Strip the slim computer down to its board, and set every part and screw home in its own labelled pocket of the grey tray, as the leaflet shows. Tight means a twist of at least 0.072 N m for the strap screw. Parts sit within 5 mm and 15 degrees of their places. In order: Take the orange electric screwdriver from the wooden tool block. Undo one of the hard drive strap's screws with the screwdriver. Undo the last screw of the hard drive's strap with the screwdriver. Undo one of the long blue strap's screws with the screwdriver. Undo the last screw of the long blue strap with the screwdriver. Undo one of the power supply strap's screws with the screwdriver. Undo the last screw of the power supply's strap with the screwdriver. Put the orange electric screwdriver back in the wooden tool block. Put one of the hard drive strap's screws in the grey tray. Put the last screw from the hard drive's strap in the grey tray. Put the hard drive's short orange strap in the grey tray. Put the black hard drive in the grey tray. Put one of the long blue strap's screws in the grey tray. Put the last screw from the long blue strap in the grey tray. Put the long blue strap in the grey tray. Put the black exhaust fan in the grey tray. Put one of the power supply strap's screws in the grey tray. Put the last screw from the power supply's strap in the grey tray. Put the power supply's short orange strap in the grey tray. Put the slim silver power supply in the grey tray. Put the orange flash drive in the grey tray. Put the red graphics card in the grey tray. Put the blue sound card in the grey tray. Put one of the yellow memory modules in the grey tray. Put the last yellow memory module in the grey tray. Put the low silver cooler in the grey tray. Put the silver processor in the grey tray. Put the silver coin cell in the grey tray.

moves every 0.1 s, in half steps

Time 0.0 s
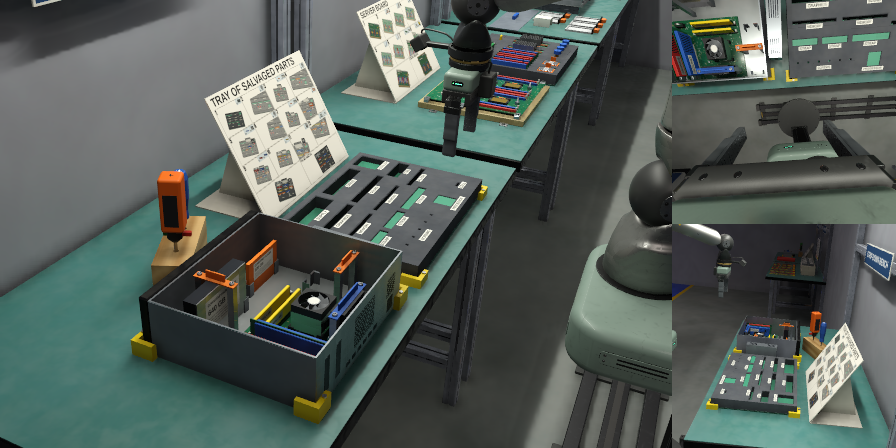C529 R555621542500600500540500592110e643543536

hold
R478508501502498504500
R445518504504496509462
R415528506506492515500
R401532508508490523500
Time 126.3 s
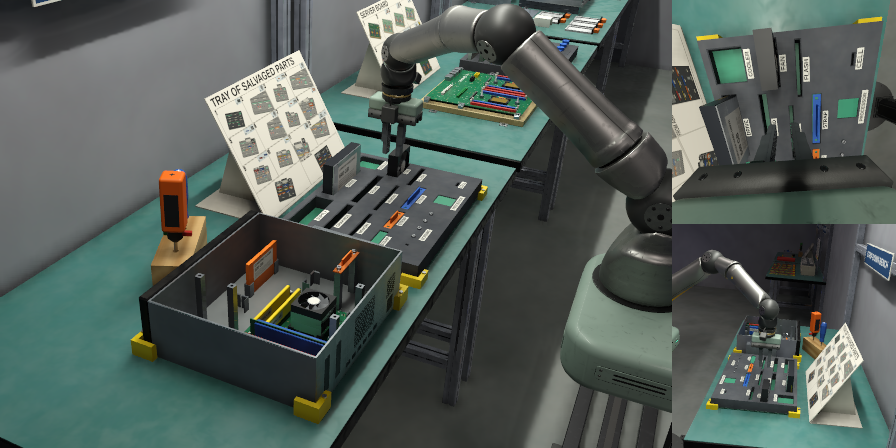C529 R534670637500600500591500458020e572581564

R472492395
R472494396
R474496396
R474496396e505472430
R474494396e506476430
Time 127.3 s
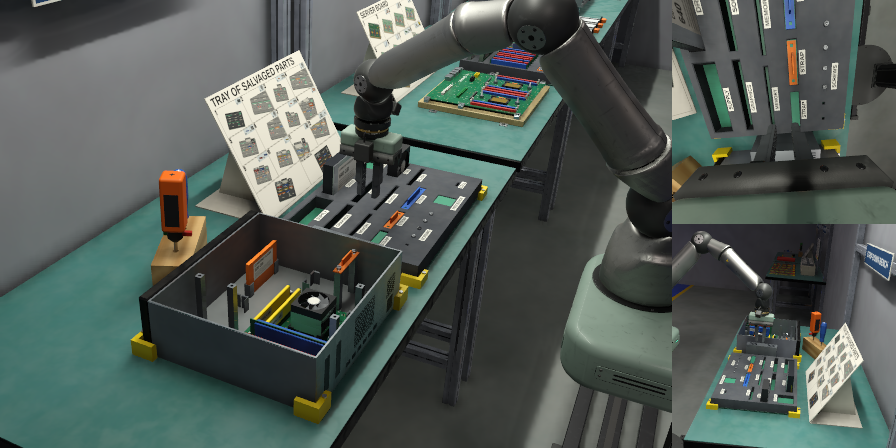C529 R519667579500600500591500458020e577565527

R472496396
R474496396
R473496394
R472498395498500501500
R472500396e506504449
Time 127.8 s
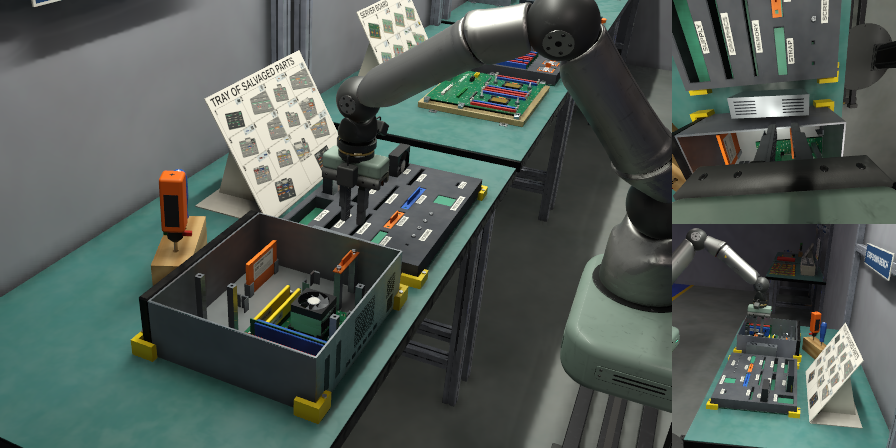C529 R512666550500600500591500458020e581564513

R475502397
R478506409
R482510429
R488522457
R494528481
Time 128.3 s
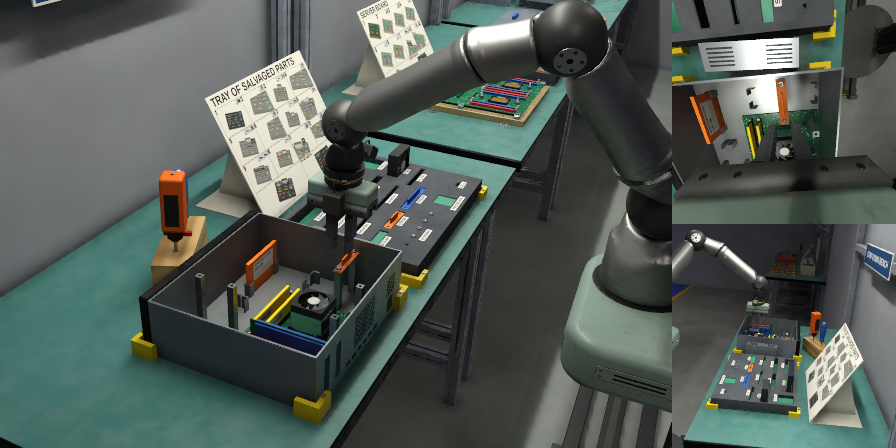C529 R507670531500600500591500458020e581566503

R498520496
R500506500
hold
hold
R500514500
R500528500
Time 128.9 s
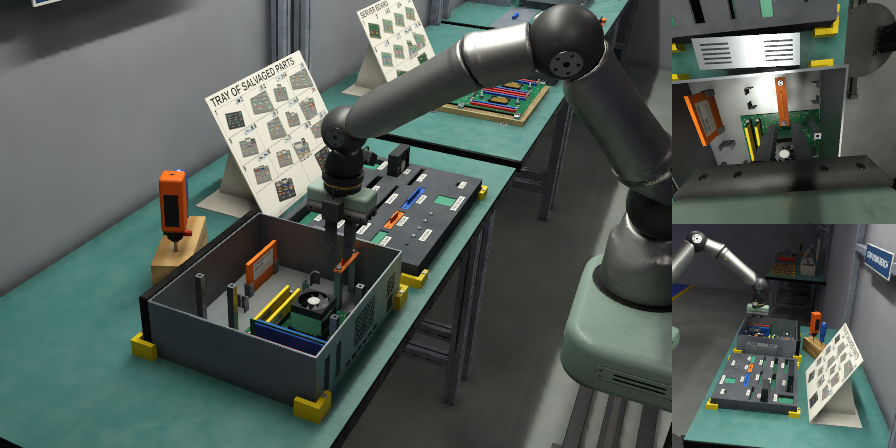C529 R507673530500600500591500458020e579568503

R499532498
R501528497
R502518499
hold
hold
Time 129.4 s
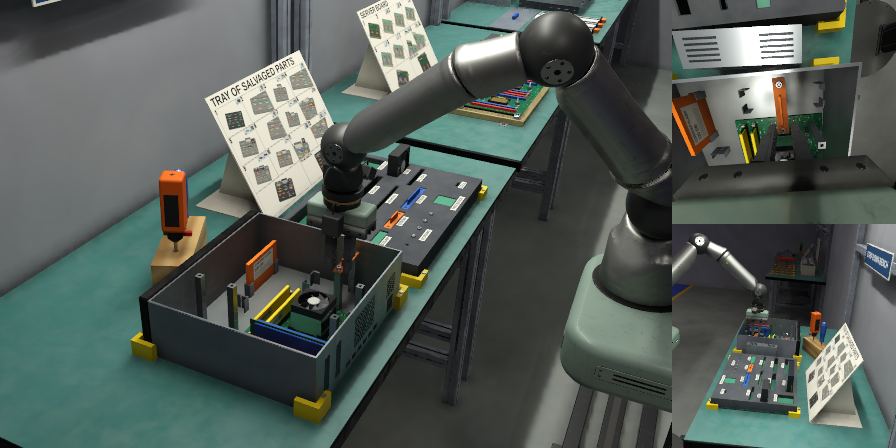C529 R507679530500600500591500458020e577570503

R498498501502502499480
hold
R500500500500500500500
hold
hold
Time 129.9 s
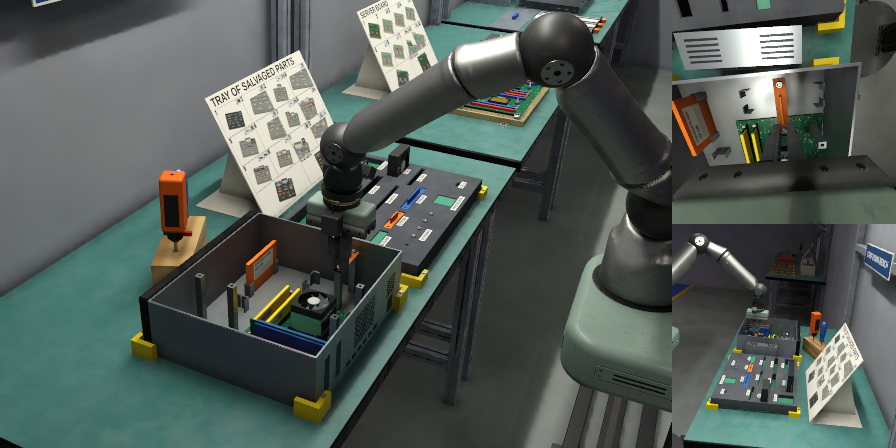C529 R507678530500600500591500458008e577570502

hold
R500482500
R504466505
R517464519
R531472537
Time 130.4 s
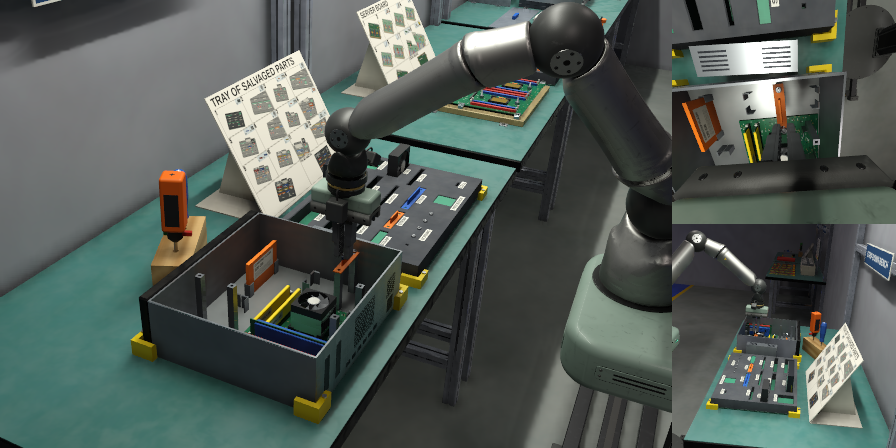C529 R509672533500600500591500458008e580567503

R548480560
R561490576
R566498582
R566506582
R565518579
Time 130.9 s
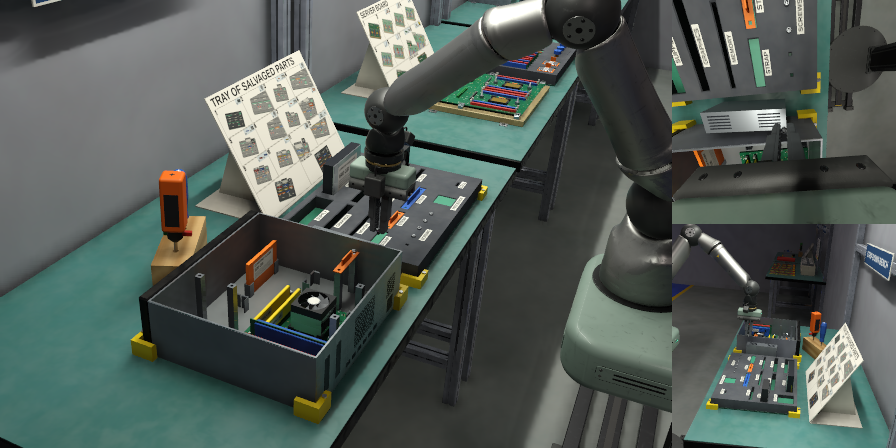C529 R526671554500600500591500458008e587559513

R561528574
R547540558e489506524
R533550540e478514519
R519556522e470520515
R508554509e468520512
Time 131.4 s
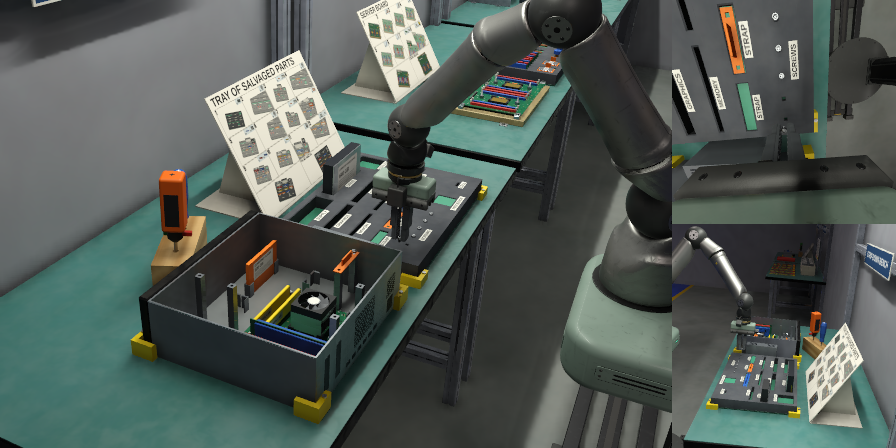C529 R536684566500600500591500458008e583561521

R503534501e481514506
Re494504502
hold
hold
R502506499
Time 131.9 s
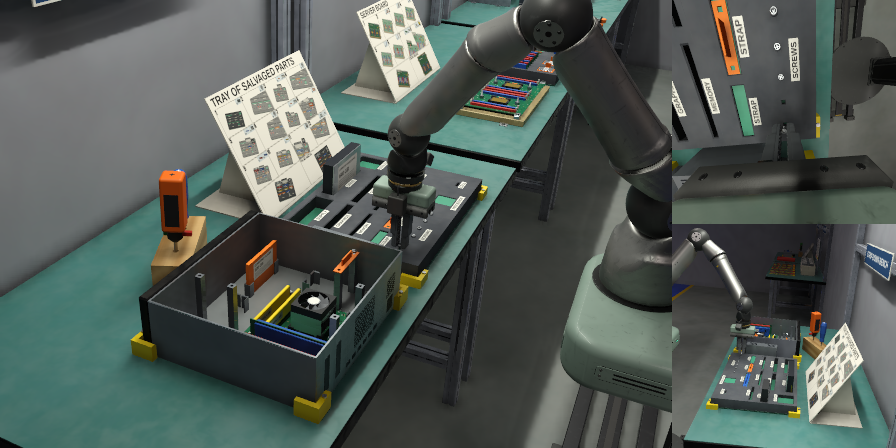C529 R536687566500600500591500458008e580563522

R504512500
R504518500
R502518499
R500510500
hold
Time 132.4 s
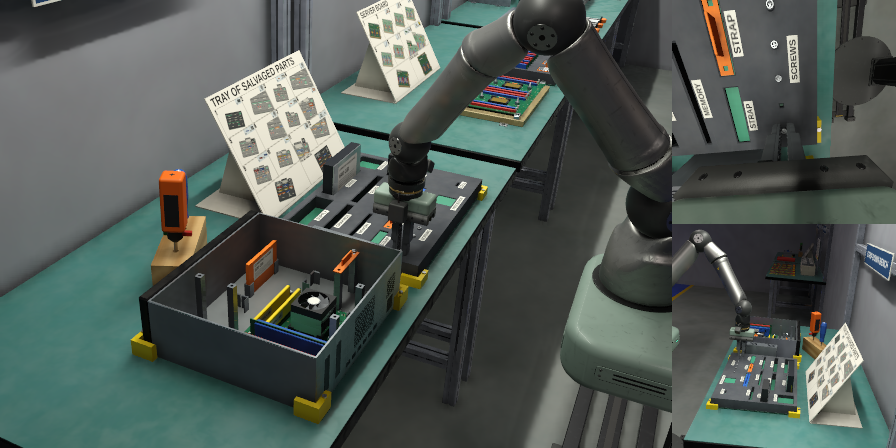C529 R537690566500600500591500458008e578564522

R500500500
hold
R500500500500500500513
hold
hold
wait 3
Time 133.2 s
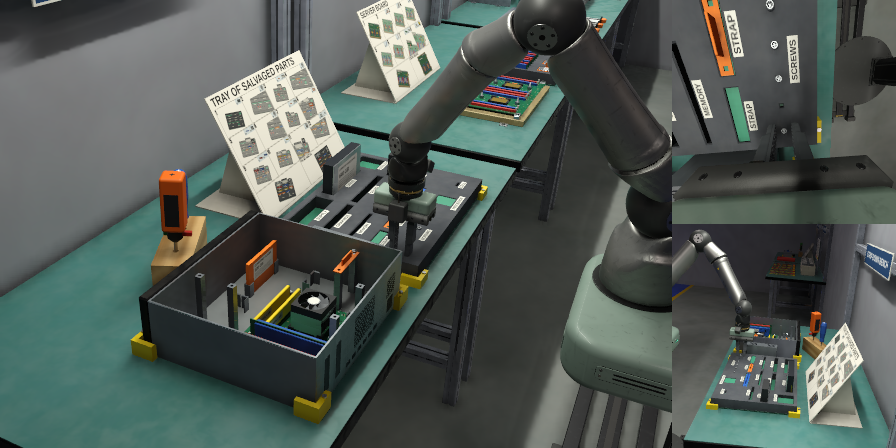C529 R537690566500600500591500458021e579564522

R497474497
R492448492
R480438480
R464440468
R450442454
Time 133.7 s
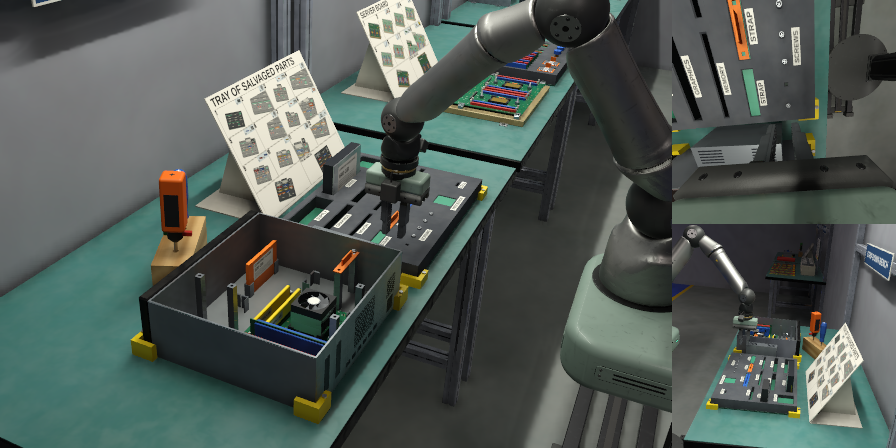C529 R531676561500600500591500458021e585560518

R438448444
R433456442
R435466441
R449484453
R466502467
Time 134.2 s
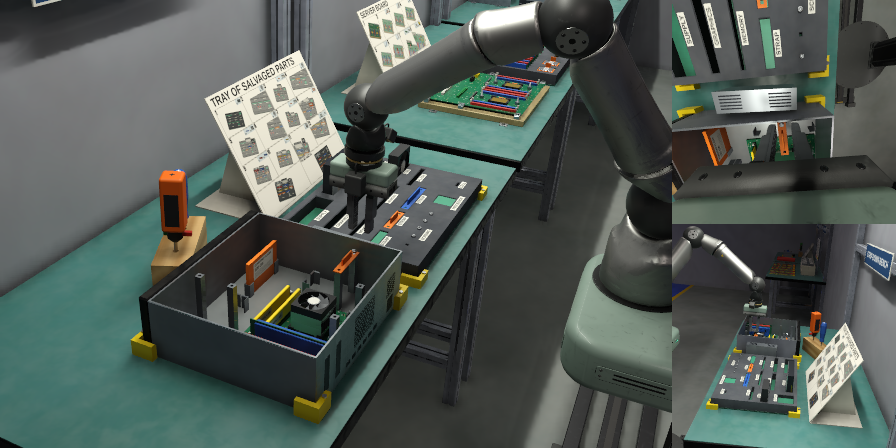C529 R515668546500600500591500458021e584562510

R482518484
R493528494
R497520499
R500506500
hold
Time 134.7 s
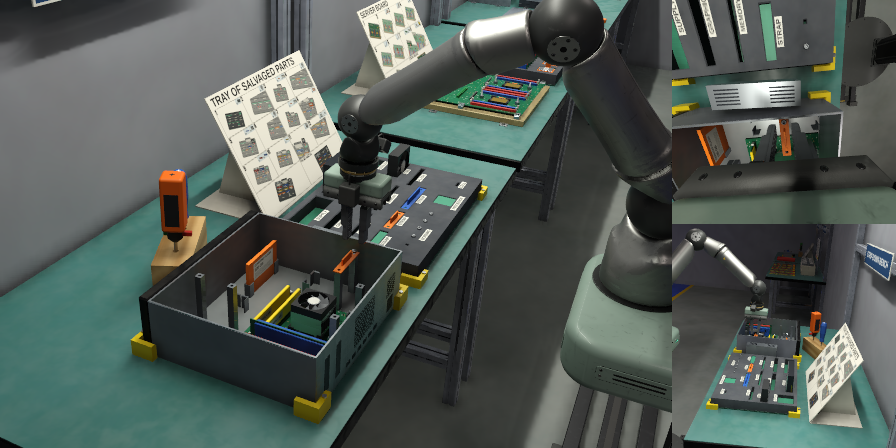C529 R514672545500600500591500458021e581564509

hold
R500514500
R501528502
R499532503
R498526501
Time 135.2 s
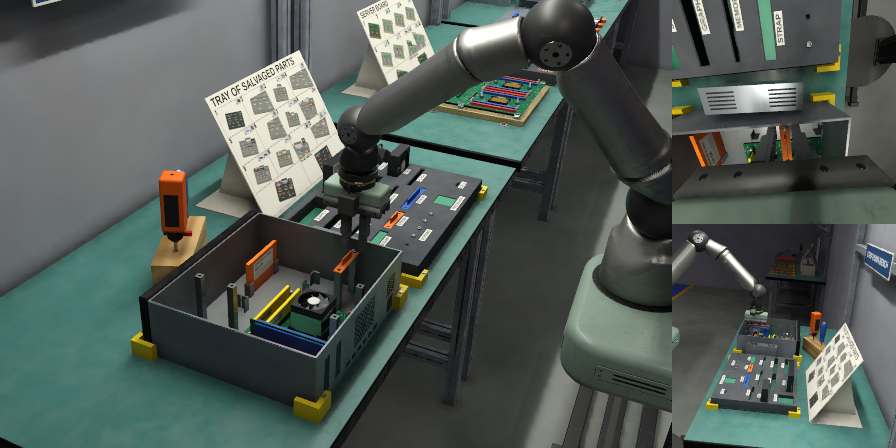C529 R513677545500600500591500458021e579566510

R500516500498498501500
hold
hold
R502500499500500500479
hold
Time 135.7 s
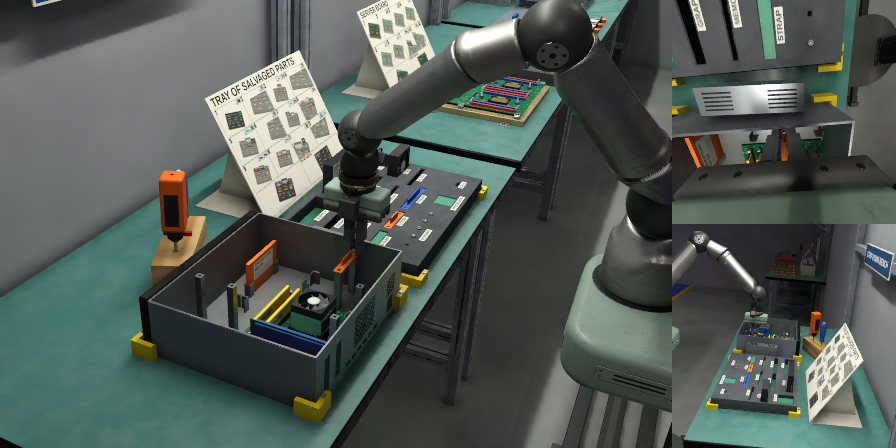C529 R514679545500600499591500459008e578567510

R500500500
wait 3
R500482500
R501464502e517488493
R508458509
R517464519
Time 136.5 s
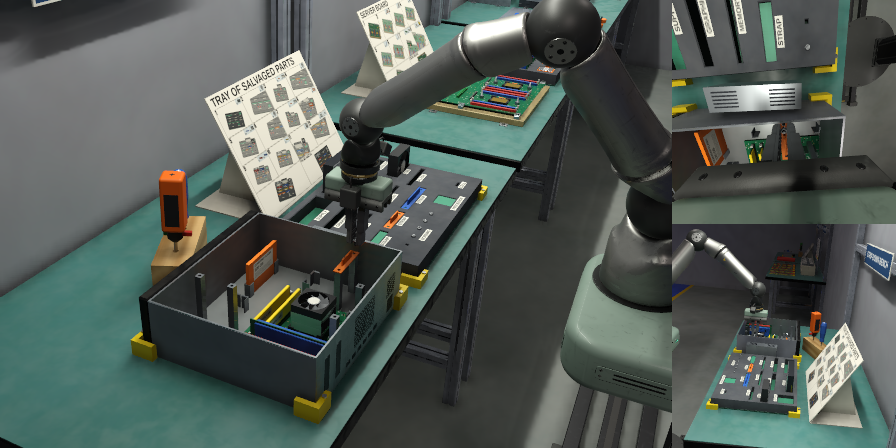C529 R514672546500600499591500459008e581564510

R533476536
R546492550
R557510560
R563524569
R563534571
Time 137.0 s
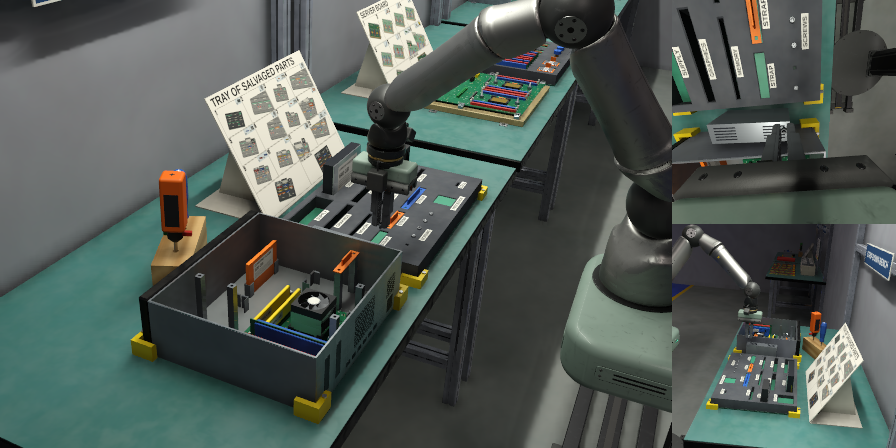C529 R527672560500600499591500458008e586560517

R562538567
R553542557
R542544547
R525546528
R512540512
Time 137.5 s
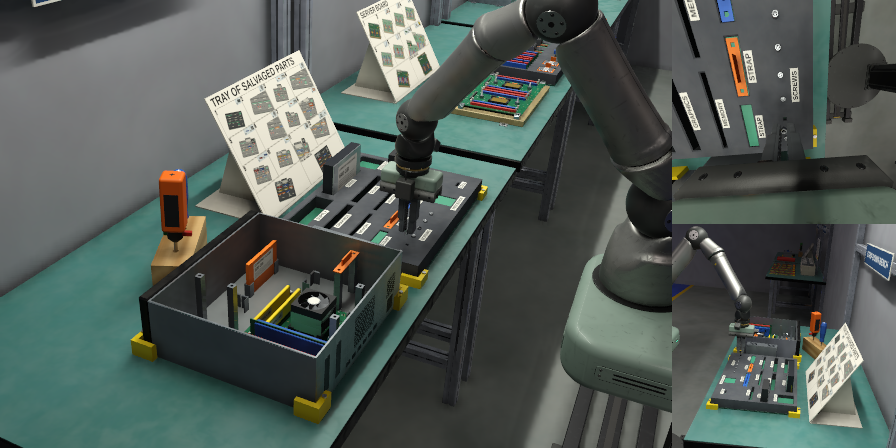C529 R540684574500600499591500458008e582561526

R503524503
hold
hold
hold
R499506498
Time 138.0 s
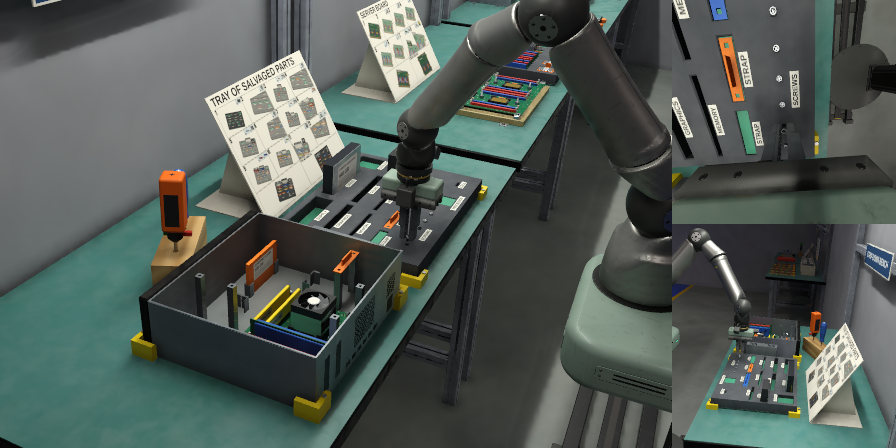C529 R541687574500600499591500458008e581563527

R501512497
R502516499
R500516500
R500510500
R500504500
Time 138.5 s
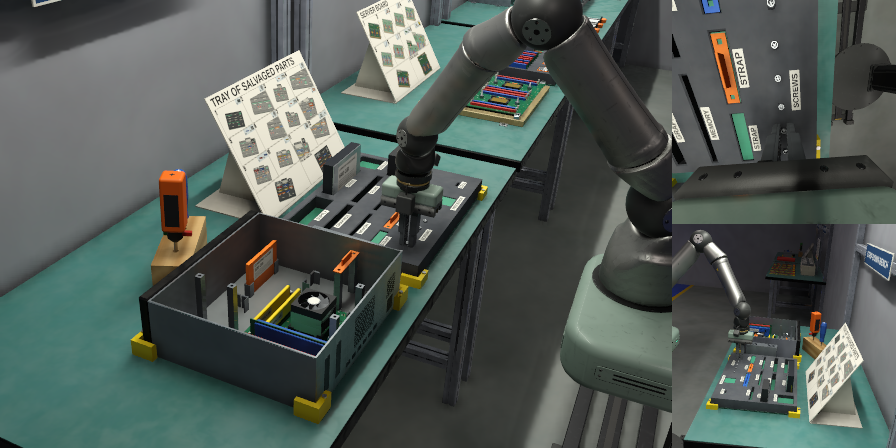C529 R541690574500600499591500459008e579564528

R500500500501500502500
hold
hold
R500500500500500500513
hold
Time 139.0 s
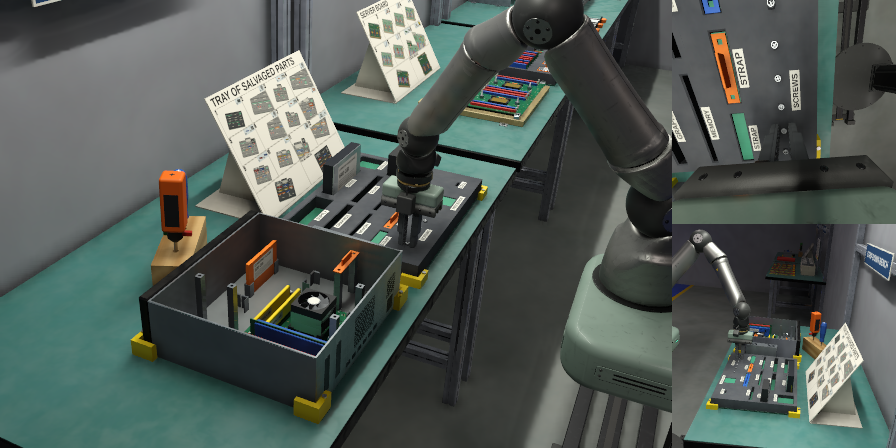C529 R541690574499600500591501458021e579564528

hold
hold
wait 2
R497478497
R492454491
R477446473
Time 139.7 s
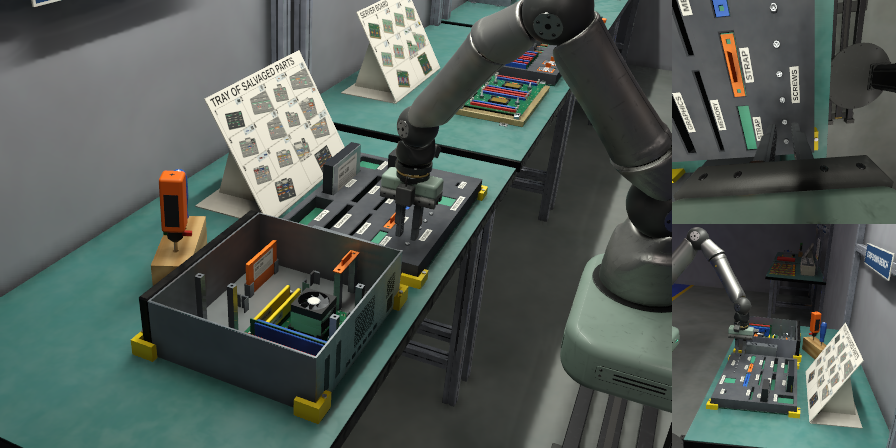C529 R540685573499600500591501459021e582562526

R460448454499500498497
R449452439
R444456431e510498452
R439460426
R436464423
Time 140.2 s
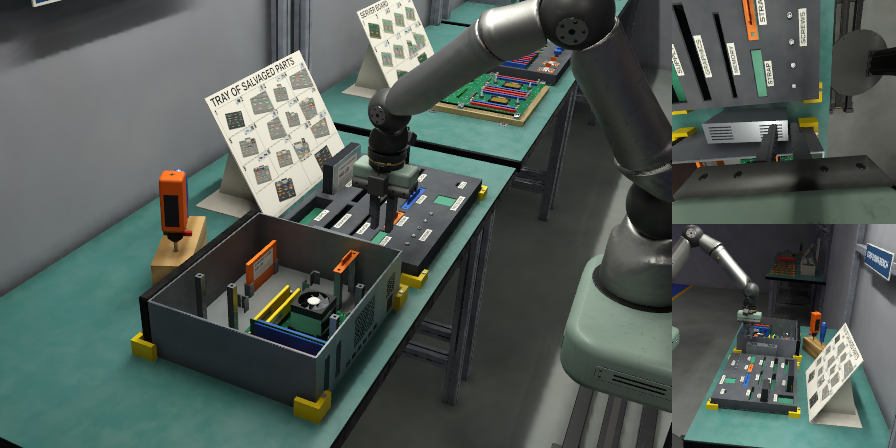C529 R524671554500600499591500458018e586560515

R437468425
R438472427
R449484437
R462496453
R478512475
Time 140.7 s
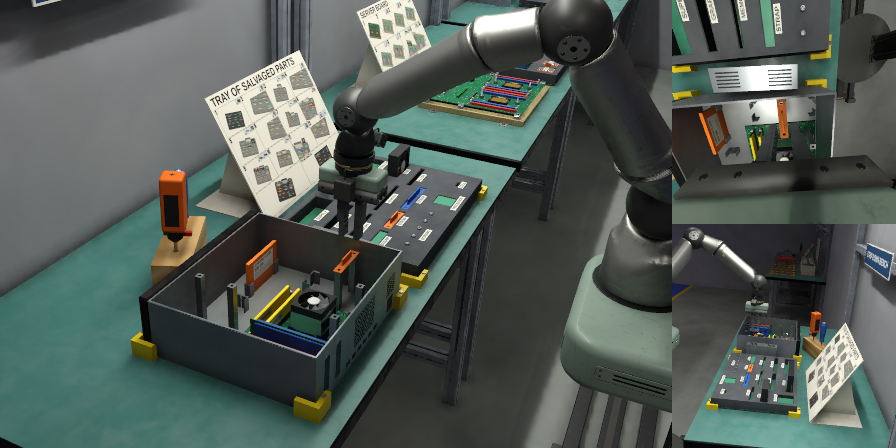C529 R511667538500600500591500459018e583563507

R492524491
R497518499
R500508500
hold
hold
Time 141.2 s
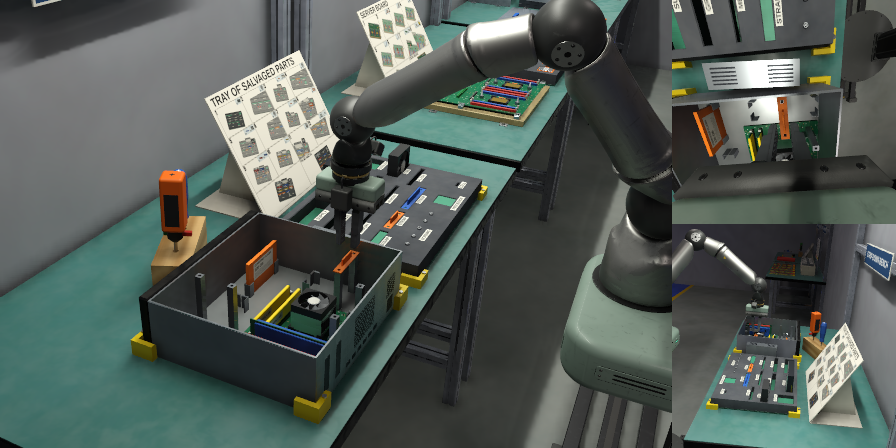C529 R510670537500600499591500458018e581565506

R500516500502502499500
R500532500
R500538500
R501532502
R500520500
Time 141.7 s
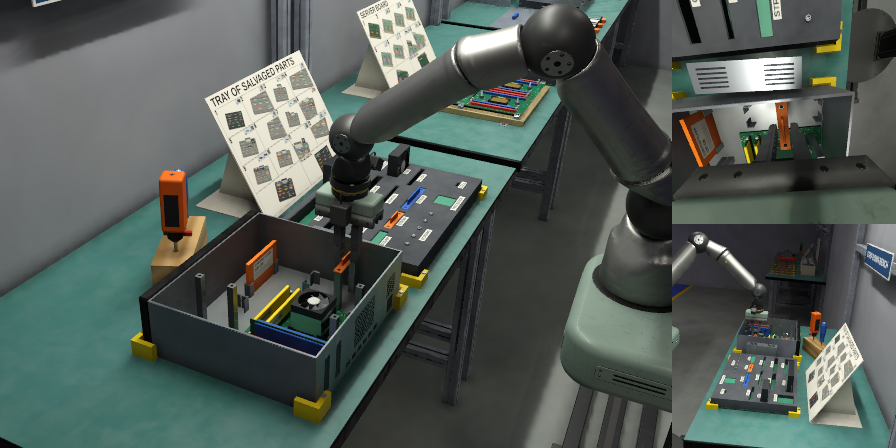C529 R510678538501600500591500458018e578568506

R500506500
hold
R500498500501500502482
R500500500
hold
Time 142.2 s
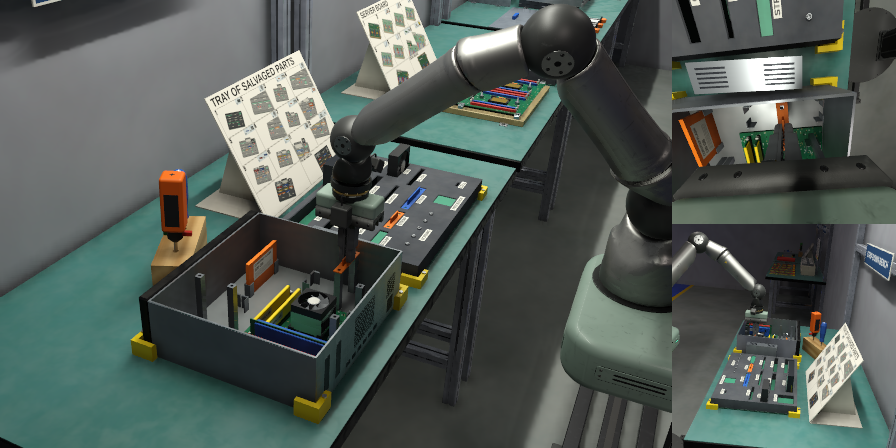C529 R510678538500600500591501458002e578568506

hold
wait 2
R501478502
R502456506
R507446517
R512450532
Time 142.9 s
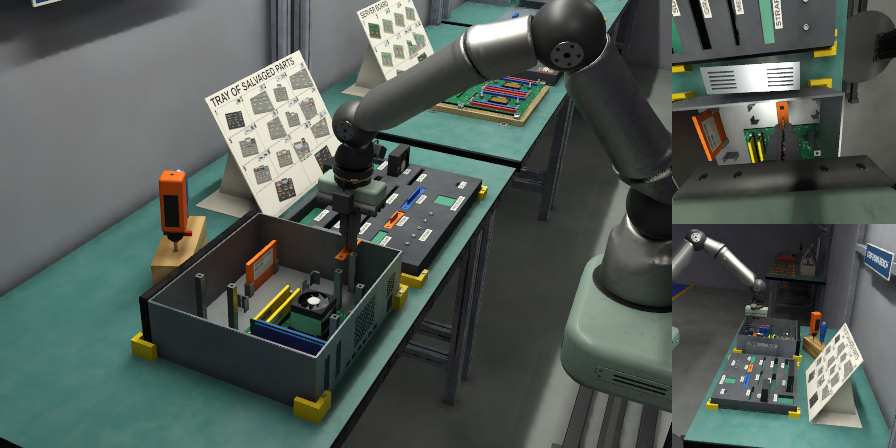C529 R511670539499600500591501458002e582565507

R517462549
R524476564
R528494573499500498500e499494527
R529506577e492500527
R528516575
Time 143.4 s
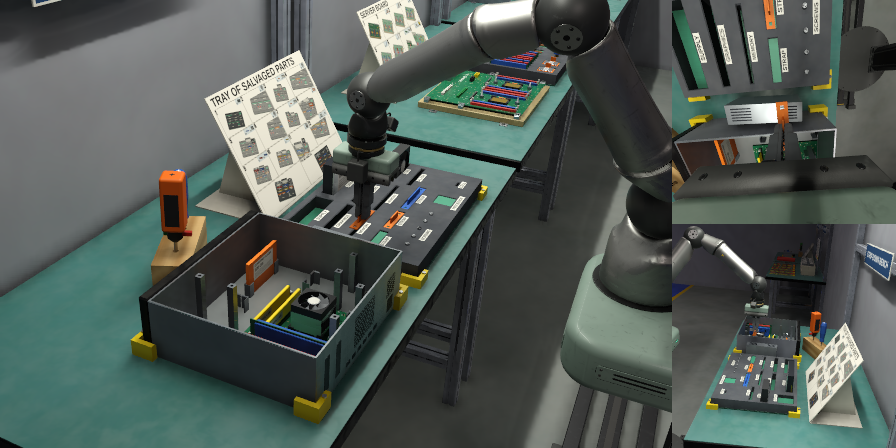C529 R518665557500600500591500458002e583562514

R526520576
R527530571
R526542565
R521554552
R513560540
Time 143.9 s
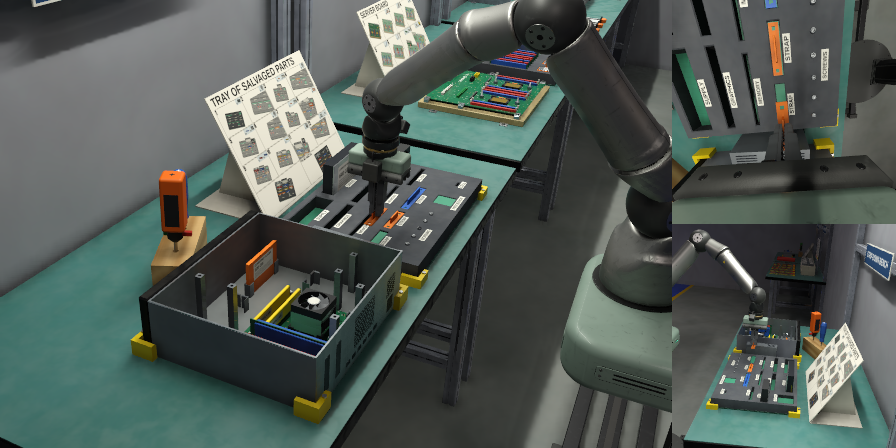C529 R524675575500600500591500458002e578565524

R508562523
R503556507
R501534502
hold
hold
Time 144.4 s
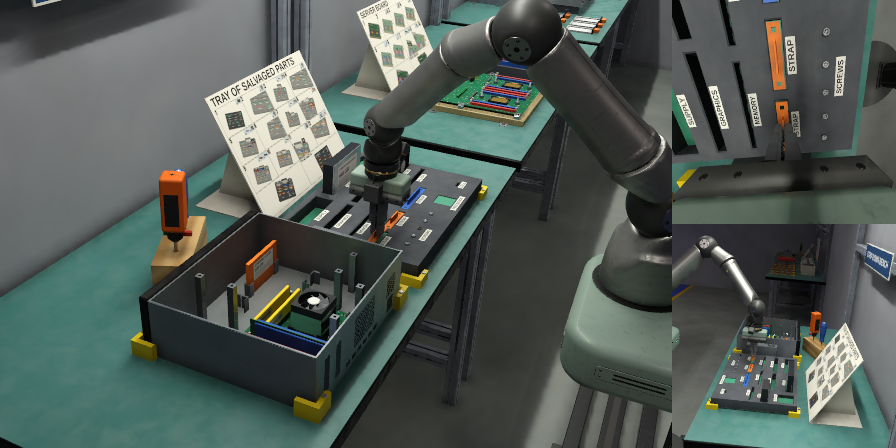C529 R525687578500600500591500458002e572570527

hold
R499506498
R499512498500498500500
R499514498
R500512500
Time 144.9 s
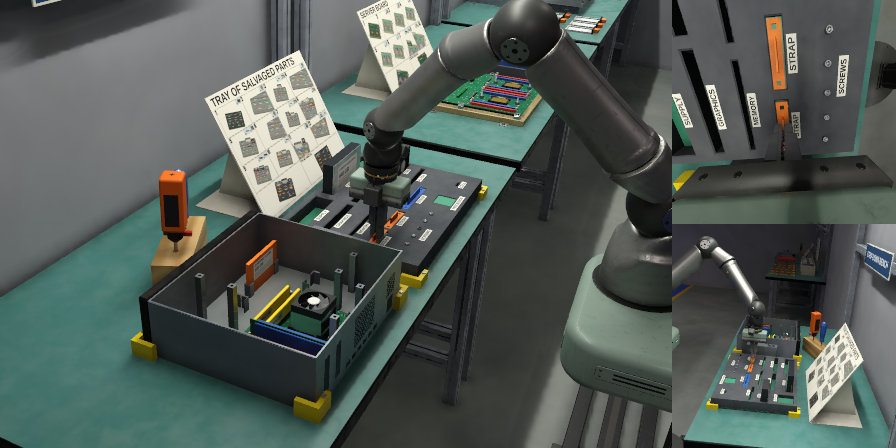C529 R525689578500600500591500459002e571571528

R500508500
hold
hold
hold
R500500500500500500516
hold
